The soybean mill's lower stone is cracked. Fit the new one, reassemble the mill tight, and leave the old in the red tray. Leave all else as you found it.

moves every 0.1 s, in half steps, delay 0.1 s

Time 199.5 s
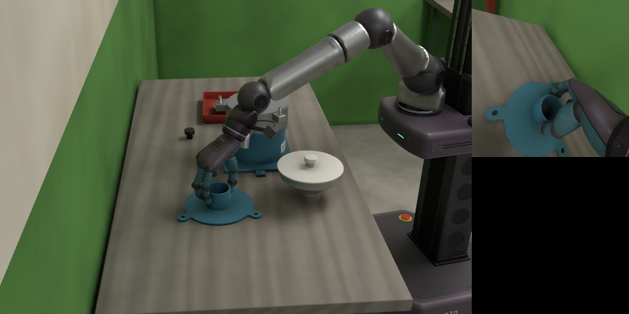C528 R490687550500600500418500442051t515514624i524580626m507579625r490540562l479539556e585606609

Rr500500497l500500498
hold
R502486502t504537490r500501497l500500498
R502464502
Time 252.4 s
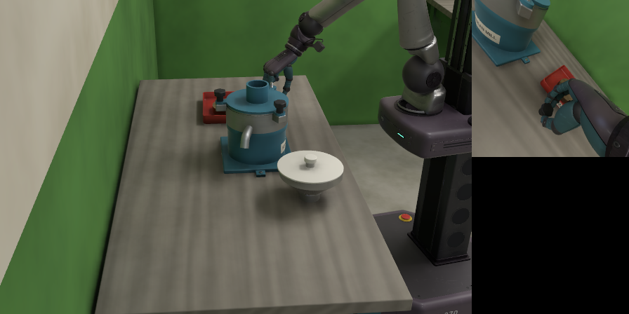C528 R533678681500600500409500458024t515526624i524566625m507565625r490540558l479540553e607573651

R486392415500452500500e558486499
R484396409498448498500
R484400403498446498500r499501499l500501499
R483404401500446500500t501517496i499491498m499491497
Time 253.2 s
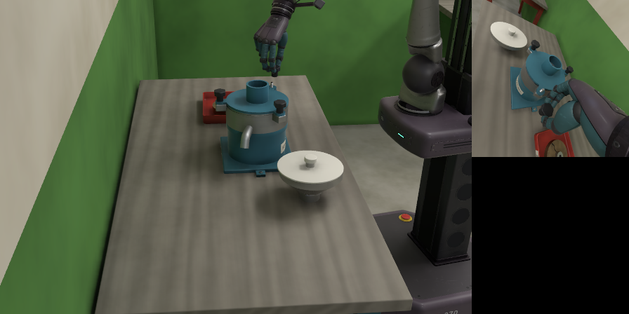C528 R527644648500600500449500414023t515526624i524565625m506564625r490543556l478542551e620570651

R489478428500476500500t502519494i499491497m500491496
R494508456500486500500t501515496i499493498m500493497
R497522480
R500518494498498500500
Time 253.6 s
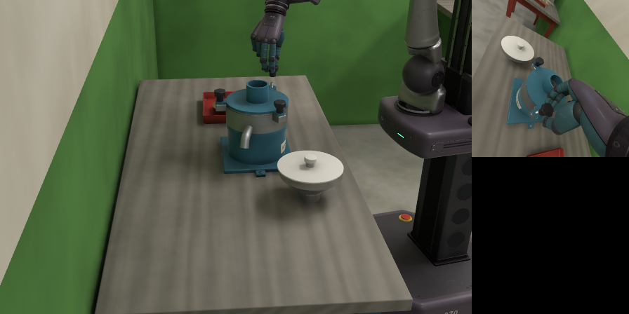C528 R525641636500600501461501408024t515526624i523566625m506564625r490543556l478542551e618571648

hold
hold
R502500502
hold
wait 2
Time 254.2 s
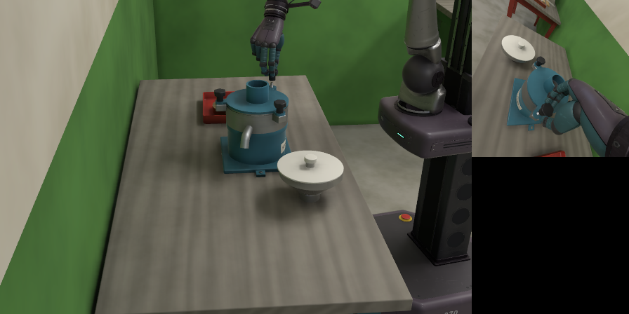C528 R525643636500600500462500408024t515526624i523566625m506564625r490543556l478542551e617571648

R500500502
R500502502
R500506502
R502510502
R502512502
R502514502
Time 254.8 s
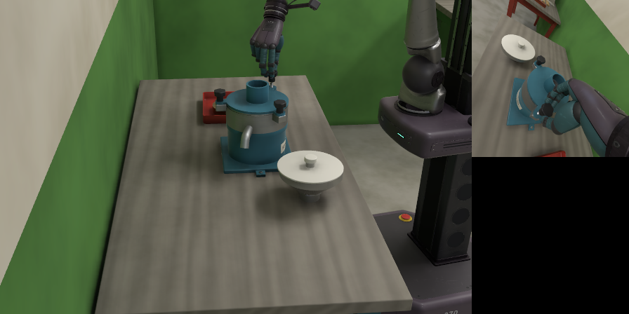C528 R525644636500600500462500408024t515526624i523566625m506564625r490543556l478542551e616571647

R502512502
R502512502500504500500
R502508502500534500500
R502504502500568500500
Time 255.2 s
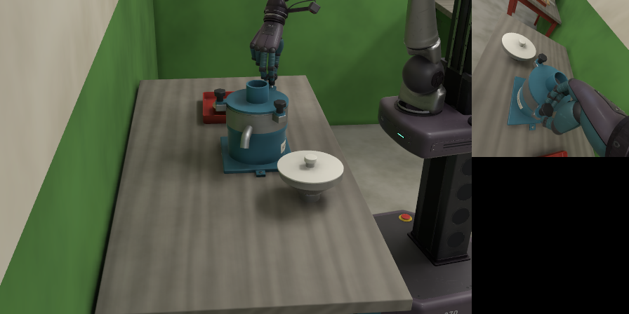C528 R525646636500600500461500408024t515526624i523566625m506564625r490543556l478542551e615571647

R502502502500592500500t501516496i499492498
R502502502500598500500t502517495i499491497m500491497
R502502502500592502500t502519495i499490497m500490497
R502502502500584502500t503521494i498489497m500489496
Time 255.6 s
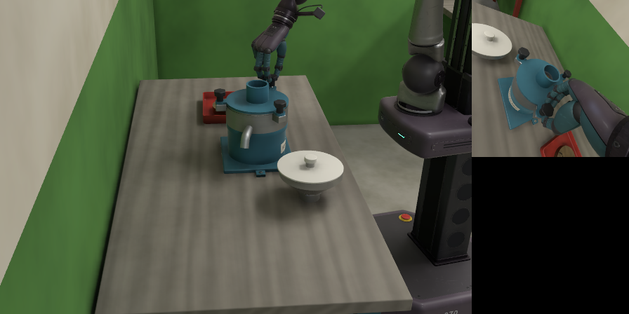C528 R525647636501600500424501435024t514526624i524565625m506564625r490543556l478542551e627569652

R502502502500574502500
R500500500500552502500
hold
hold
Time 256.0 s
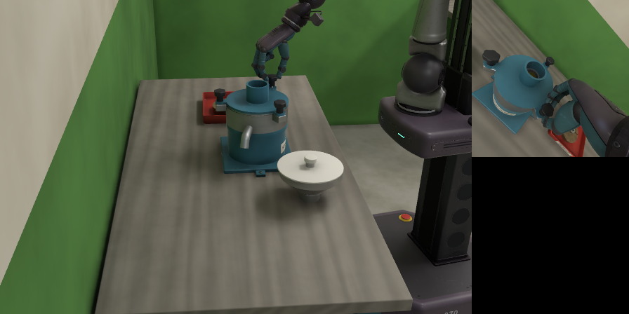C528 R525647636500600500403500474023t514526624i523565625m506564625r490543556l478542551e634568658

hold
hold
R479500487t504517496i499492498m500491497
R461500476t501507499i500497499m500497499e463506442
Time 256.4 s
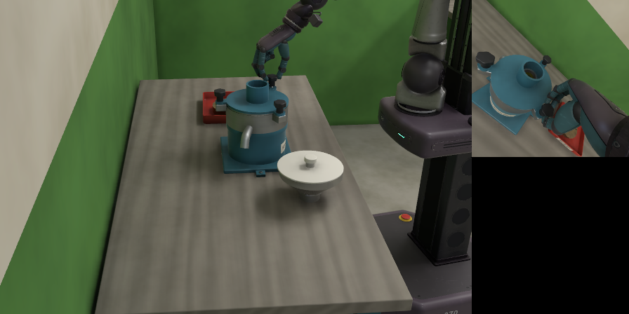C528 R525647636500600500402500478023t513526624i523565625m506564625r490543556l478542551e634568658

R453502470t500501499i500502500m500502500
R457502470t502504499i500508501m500507501
R461504484t504510499i500508501m500508501
R464502498t504512500i500512501m500513501r500499502l500499501
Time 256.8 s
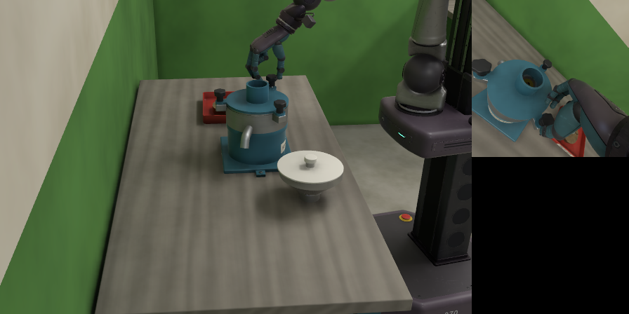C528 R520647632501600500402501478046t510504624i523565625m506564625r490543556l478542551e629569650

R469502513t500515499i501510500m500511500r500498506l501498505
R475502525t496515499r500499504l500499504
R488502535t492512499r501497504l501499506
R498502538t488508499r501498504
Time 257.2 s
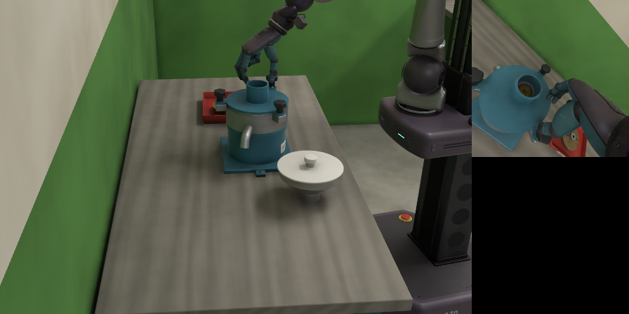C528 R515647631500600500402500478048t524515624i524577625m506577625r490541560l478540554e625570646

R512500534t488500499l501499504
R521502525t491495500r500500502l500500502
R527500513t495492501r499500502
R528500501t499490502r499501501
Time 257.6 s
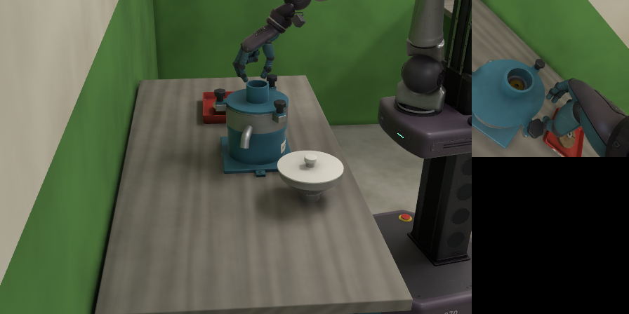C528 R515647637500600500402500478037t511526622i524578625m506578625r491539564l479539559e626569648

R528500491t502489502r500501501
R523500481t505489502
R515502473t508490501
R505502468t512493501
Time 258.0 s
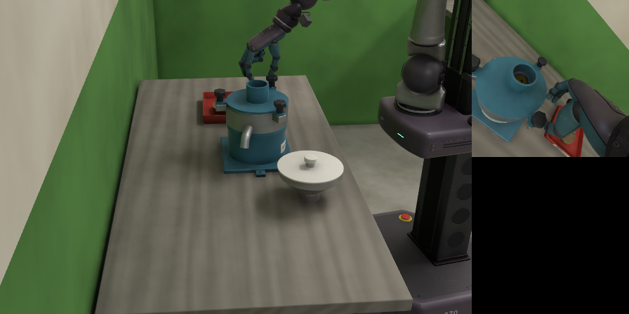C528 R519647637499600500403499478046t504517623i524578625m506578625r490540566l478539560e630568651

R493500470t514499501
R483500475t514505501
R475500487t510511501
R472502499t505514500
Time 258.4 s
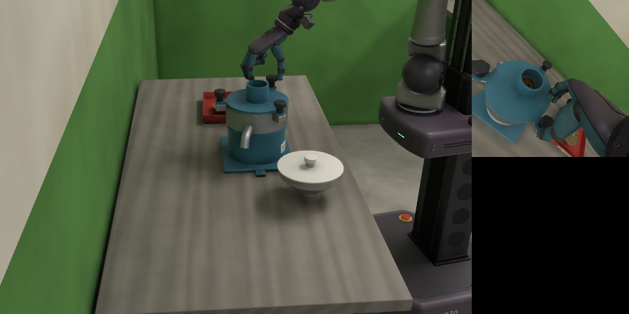C528 R519647632500600500403500477061t516502624i524578625m506578625r490540566l479539560e629569650

R475500513t500513500
R479498523t496512500
R487498531t494508500
R498498534500500500500t492504500
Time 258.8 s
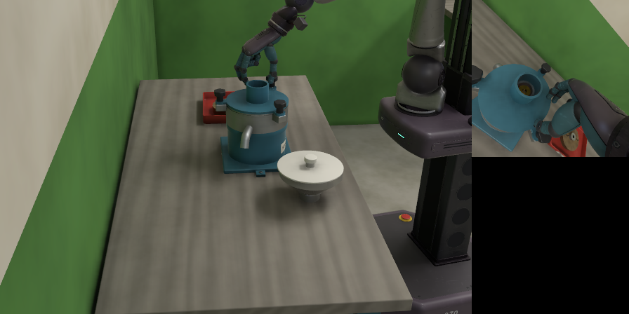C528 R515647631500600500402500478047t526516624i524578625m506578625r490540566l479539560e625569646

R509500532t490499500
R521502527t487494500
R529502517t488490501
R532502507t490485501
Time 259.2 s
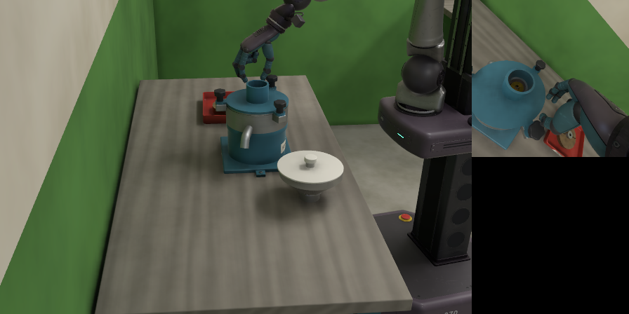C528 R515647636500600500402500479034t519529623i524578625m506578625r490540566l479539560e626569648

R530504493t496481502
R525502481t501481502
R515502473t506485501
R505500470t510491501
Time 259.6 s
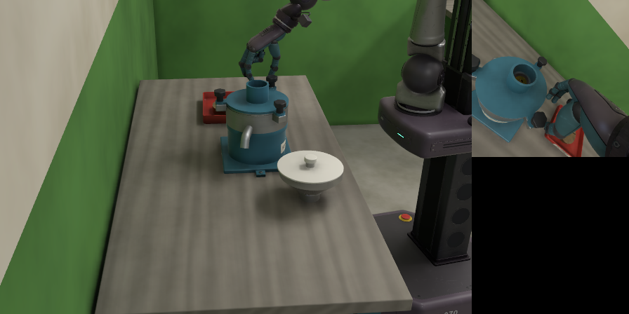C528 R519647636500600500402500478048t504514623i524578625m506578625r490540566l479539560e629568651

R493500472t512497501
R483500479t512504501
R475500487t510509501
R472500499t506513500
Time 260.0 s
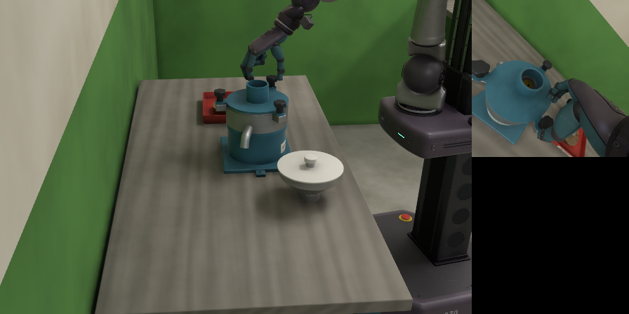C528 R519647632500600500402500478062t514501624i524578625m506578625r490540566l479539560e629569650

R472498511t502515500
R479498523t497516500
R487498531t494514500
R498500536t492509500
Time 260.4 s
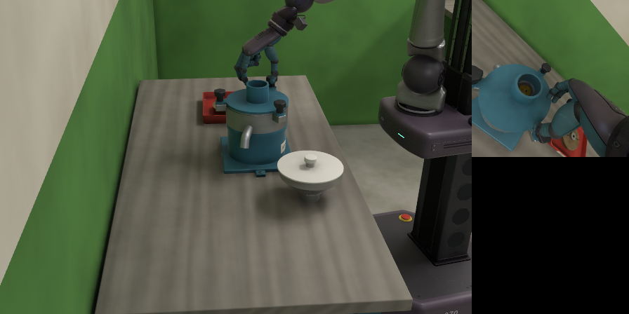C528 R515647631500600500402500478051t526512624i524578625m506578625r490540566l479539560e625569646

R510500534t490503500
R519502527t487497500
R527502517t486491501
R530502507t489486502
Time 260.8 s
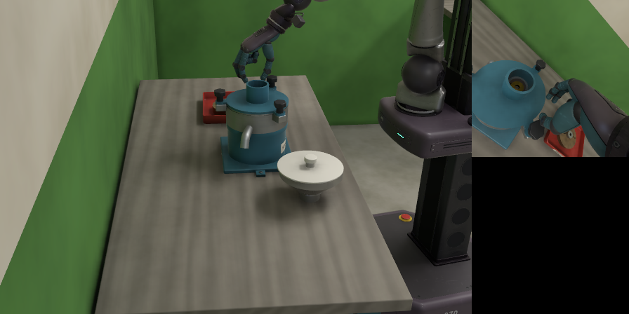C528 R515647636500600500402500479033t520530622i524578625m506578625r490540566l479539560e626569648

R530502493t494482502
R525502483t500481502
R517502483t505484501
Rt510489501
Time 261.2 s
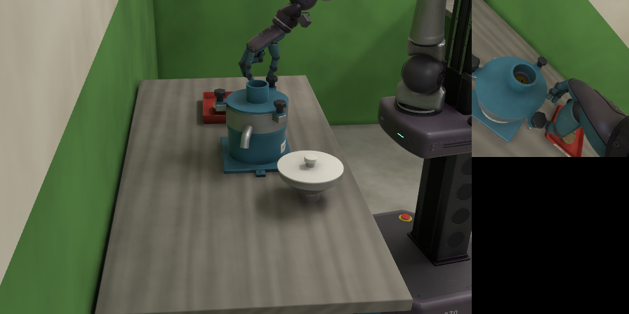C528 R519647636500600500402500478046t503517623i524578625m506578625r490540566l479539560e629568652

Rt512496501
Rt510501501
Rt507505500
Rt505508500
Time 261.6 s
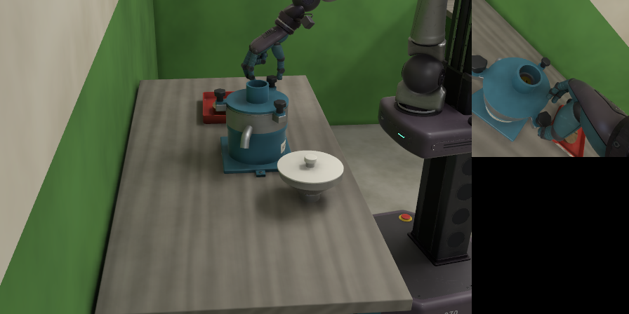C528 R520648635500600500402500478059t513504624i524578625m506578625r490540566l479539560e630568652

Rt504509500
Rt503511500
Rt503512500
Rt502514500
Rt502515500
Rt502516499
Rt502517499
Rt502518499
Rt502519499
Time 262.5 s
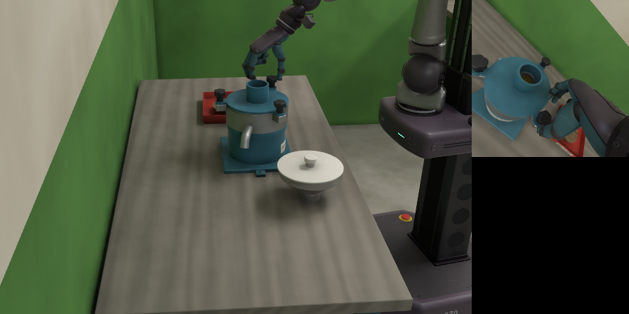C528 R521648635500600500402500478054t516508625i524578625m506578625r490540566l479539560e630568652

R494498492t502520498
R491500482t502521498
R485500477t502522498
R475500477t502523497
R467500489t500524497e476506465
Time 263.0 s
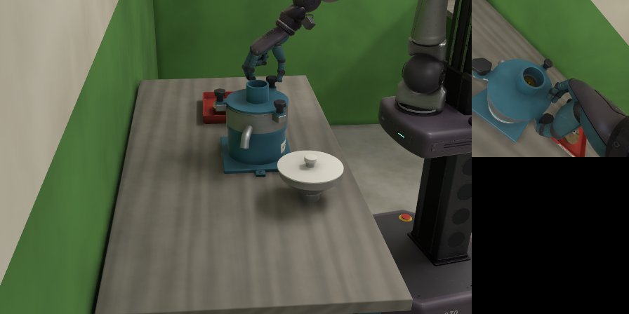C528 R520648632501600500403501478052t519511625i524578625m506578625r490540566l479539560e630568651

R466500504t496519497
R475500515t495506499
R483498523t497491501
R493498528t498485502
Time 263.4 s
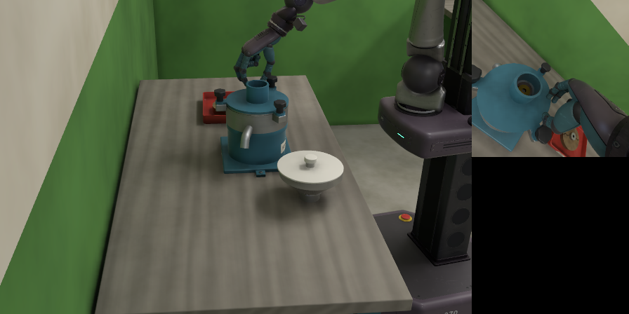C528 R515648632500600500402500478031t516532622i524578625m506578625r490540566l479539560e625569646

R501498530t499486502
R513500525t499489501
R523502523t498487501
R531502513t498485501
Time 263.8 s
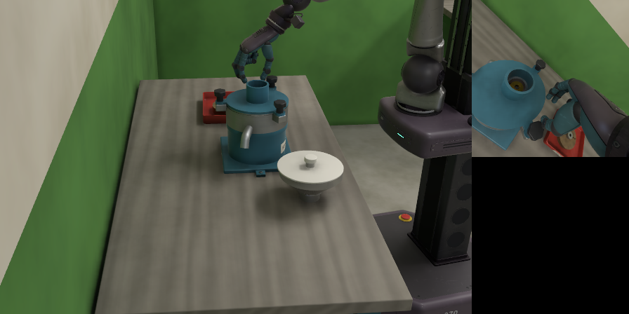C528 R514647636500600500402500478037t515526623i524578625m506578625r490540566l479539560e625569647

R534504500t500482502
R531504485t503480502
R525502475t506484501
R513502469t509491501
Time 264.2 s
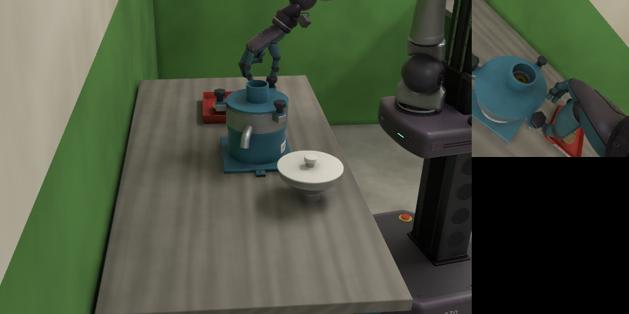C528 R519648637500600500402500478053t508510624i524578625m506578625r490540566l479539560e629568651

R501500468t510499501
R487500475t507504501
R479500483t504508500
R475500481t501510500
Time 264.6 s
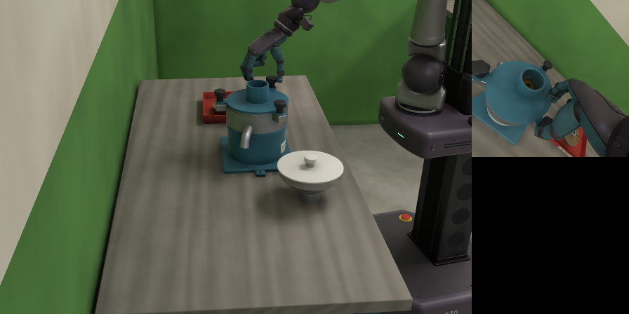C528 R519648631500600500402500478060t519503625i524578625m506578625r490540566l479539560e629569650

R477498473t498512500
R503498480t496511500
R542500496t496506499
R561498529t497501499
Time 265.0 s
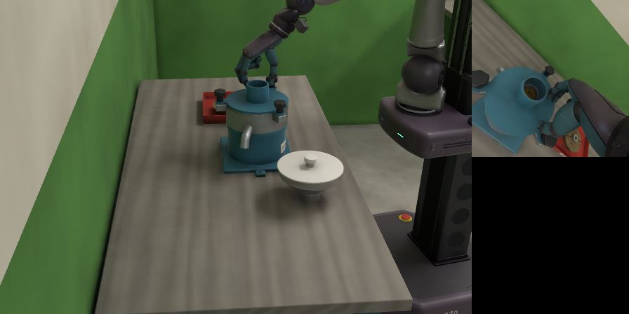C528 R517648627500600500402500478048t518515625i524578625m506578625r490540566l479539560e626569646

R557496555500498500500t498499500
R537498554500480500500
R518498533500458498500
R507500514500438498500
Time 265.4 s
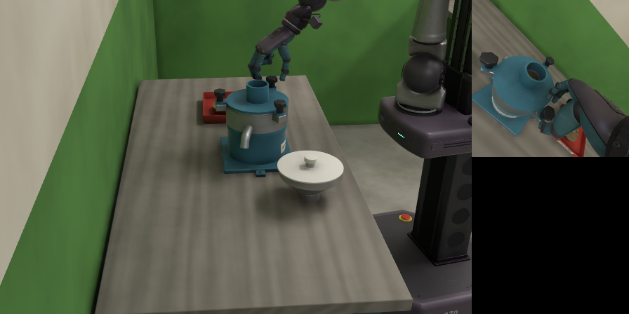C528 R525648635500600500404500472048t515515624i524578625m506578625r490540566l479539560e633568656

R500498502500426500500
R500498500500414502500e445508473
R500496500498410502500
R500498502498432502500
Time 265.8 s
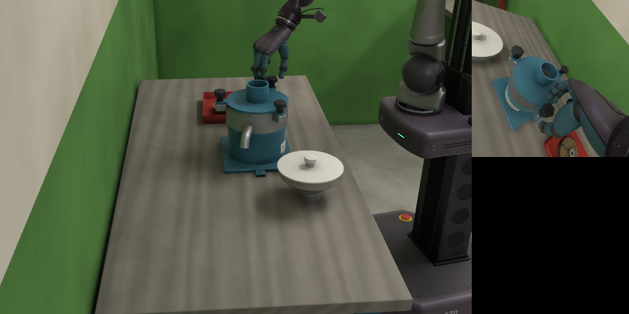C528 R525648636501600501425501433048t515515624i524578625m506578625r490540566l479539560e628568653

R500498502
hold
hold
hold
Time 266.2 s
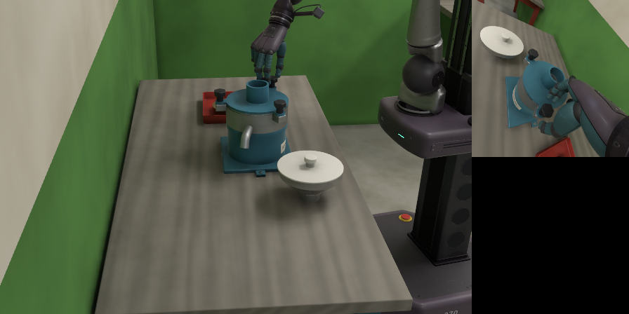C528 R525648636500600500442500418048t515515624i524578625m506578625r490540566l479539560e622570650

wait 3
R502500502
hold
hold
Rt500505500i500495500m500496500
hold
Rt500505500i500495500m500496500
Rt500504500i500496500m500496500
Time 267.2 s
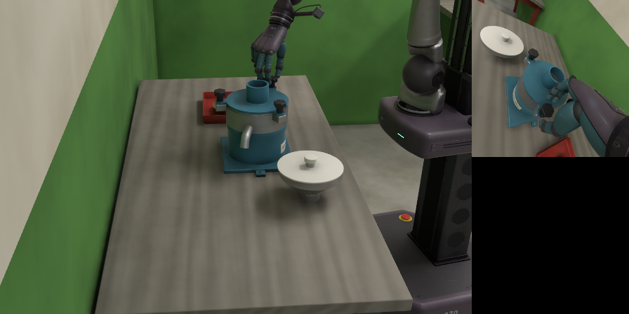C528 R525648636500600500442500418041t515518624i524574625m506575625r490540566l479539560e622570650

Rt499504500i500496500m500496500
Rt499504500i500496500m500496500
Rt500504500i500496500m500496500
Rt500505500i500496500m500496500
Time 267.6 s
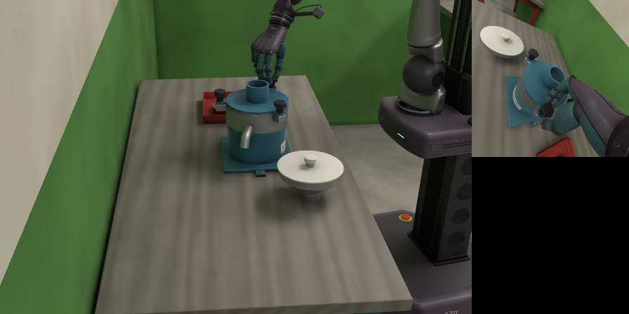C528 R525648636500600500442500418031t515523624i524569625m506570625r490540566l479539560e622570650

Rt500505500i500496500m500496500
Rt500499500i500501500m500496500
Rt501507498i499498499m500498499
Rt502518495i499492498m500494497r500500498l500500498
Rt503526492i498488497m500490496r500500497l501500497
Rt502525492
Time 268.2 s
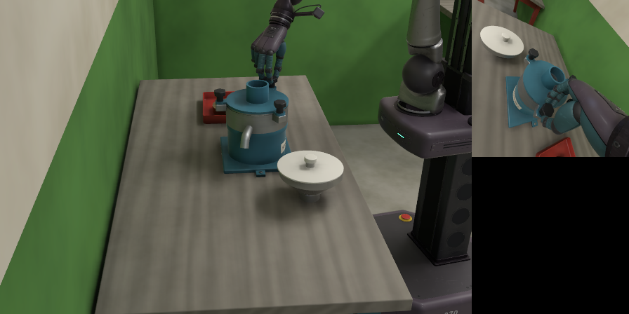C528 R525648636500600500442500418024t515527624i524566625m506566625r490540564l478539559e622570650

R502500502500518500500t502525492i498488497m499489496r500500497l501501497
R502500502500552500500t502525491i499488496r500500497
R502500502500580500500t503527490i498487496m500488495r500500497l500500498
R502500502500588500500t504528490i498486496m500488495r500500497l500500498
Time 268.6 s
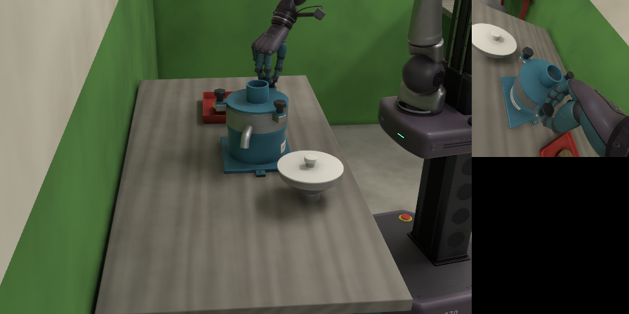C528 R525648636501600500429501429023t514528624i524565625m506566625r490540561l479540555e624569652

R500500502500582500500l500500498
R500500502500576502500r500501498l500501498
R500500502500574502500
R500500500500574502500
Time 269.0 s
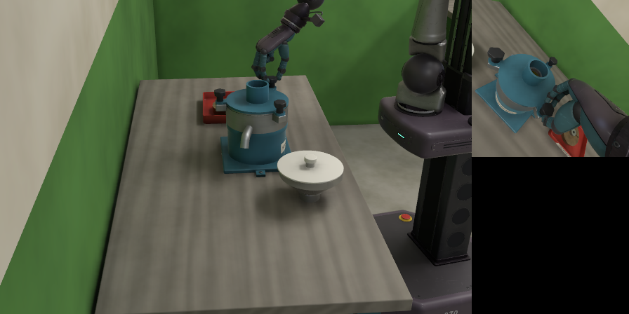C528 R526648636501600500404501471023t514528624i524566625m506566625r491541558l479541553e633568657

R500500500500574500500r499501499l500501499
R500500502500578500500
R500500502502588500500
R500498502502600500500r500501499l500500499
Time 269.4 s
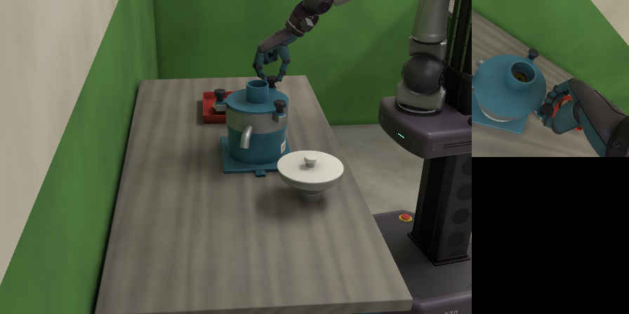C528 R526648636500600499401501516023t514528624i524566625m506566625r490542557l478542552e634568658

R500500502502612500500e460512412
R500498502500620500500
R500498502500624500500
R500498502500626500500
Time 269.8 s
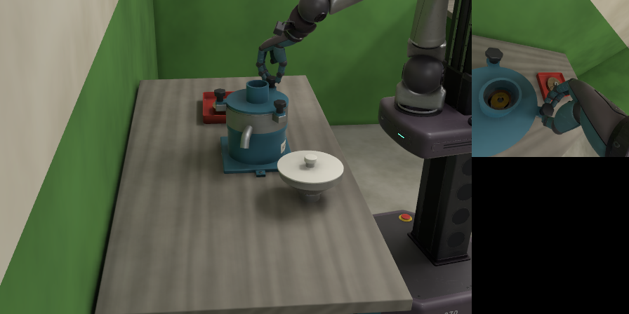C528 R525648636500600499432500573023t514528624i524565625m506566625r490542556l478542551e629569646

R500498504502628500500
R500498504500628500500
R500498504500628500500
R502498504498622500500
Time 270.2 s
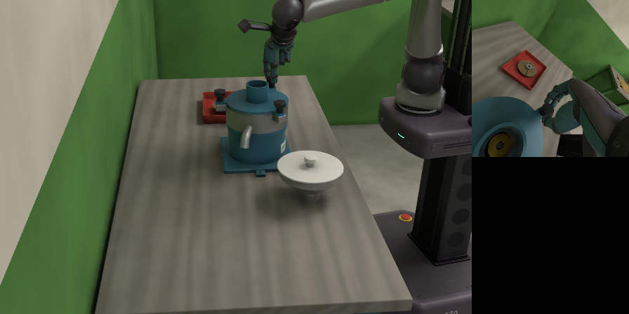C528 R525648636499600500500500600023t514528624i524565625m506566625r490542556l478542551e616578625

R502498502500588498500
R502498502498548498500t506528490r500501500
hold
hold
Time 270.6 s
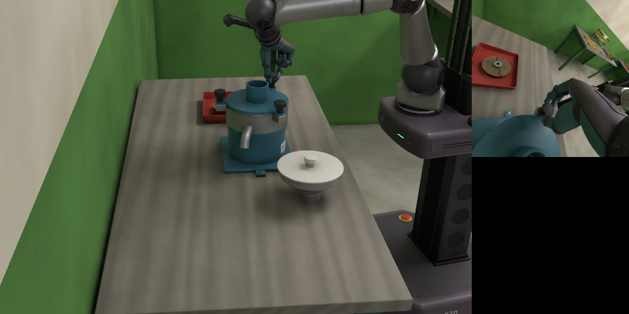C528 R525648636500600501546499589023t514528624i524565625m506566625r490543556l478542551e603587617

hold
Rt505523493i498489496m500490496
Rt502509498i499496499m500496499
Rt500499500i500501500m500501500
Rt500497500i500503500m500503500
Rt500496500i500505500m500505500
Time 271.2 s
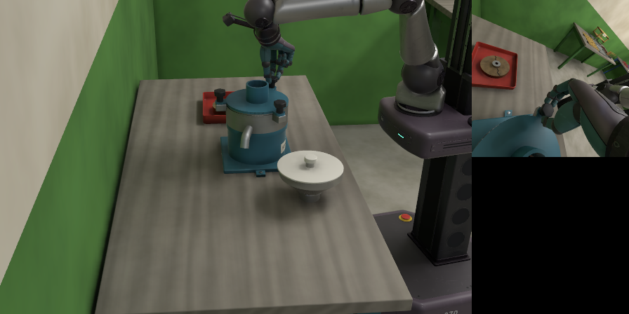C528 R525648636500600500547500588026t514526625i524567626m506567625r490543556l478542551e603587617

Rt501488500i500513500m500513500r500500503l500499501
Rt501490500i500510500m500509500r500498506l501498505
Rt501494500r500499504l500499504
Ri499501500r500497504l500499503
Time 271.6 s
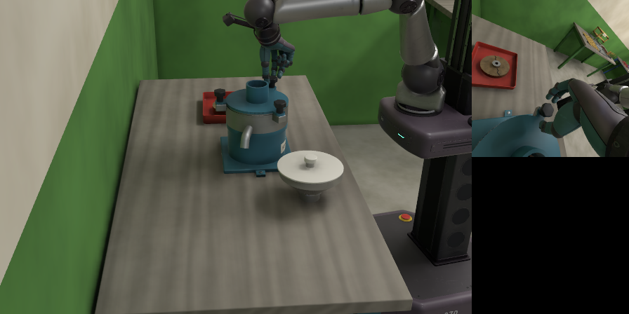C528 R525648636500600500547500588048t515515625i524578626m506578625r490542560l478540554e602587617

Rr500498504l500500502
hold
Rl501500502
R500500504500496500500r500501502
R500500504500466500500t500501500l500500502
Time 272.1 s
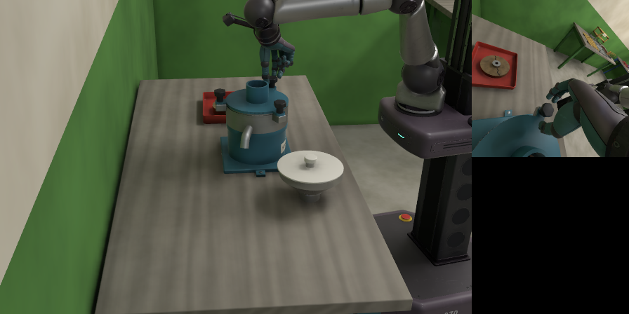C528 R525648636500600500547500588049t515515625i523579626m506578625r490540565l478540557e602587617

R502500502500428500500l500500502
R504498502500400500500
R504498502500390500500
R500498502500386500500
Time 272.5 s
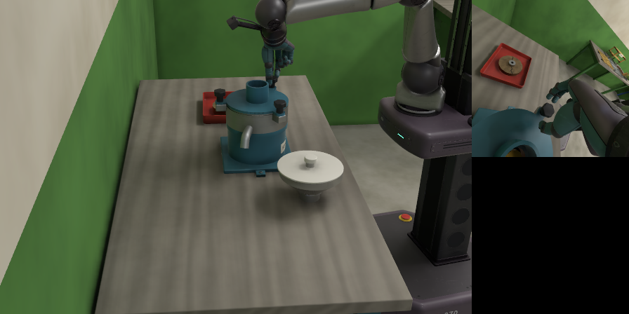C528 R525648636500600500516500599048t515515625i523579626m506578625r490541566l478539559e610582620

R500500502500386502500
R500498502500386502500
R502498502500386502500
R502498502500386500500
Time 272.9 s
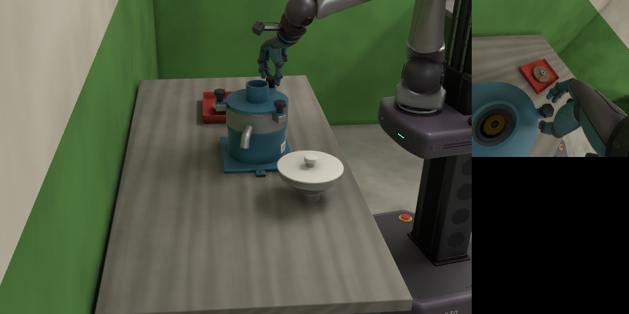C528 R525648636500600500450500587048t515515625i523579626m506578625r490541566l479539559e624572636

R502500500500386500500
R502498502500394502500
R502498502498402502500
R502498504498420502500
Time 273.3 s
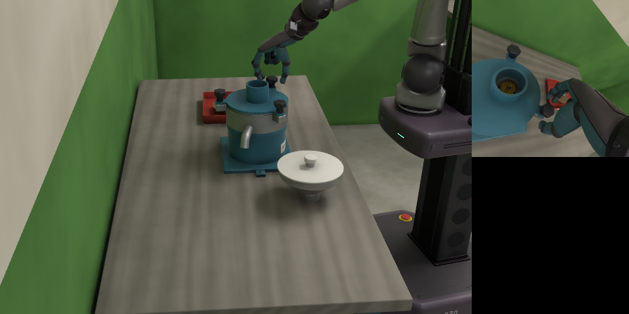C528 R525648636501600500407501536048t515515625i523579626m506578625r490541566l479539559e632568653

R500498504498450502500
hold
hold
hold
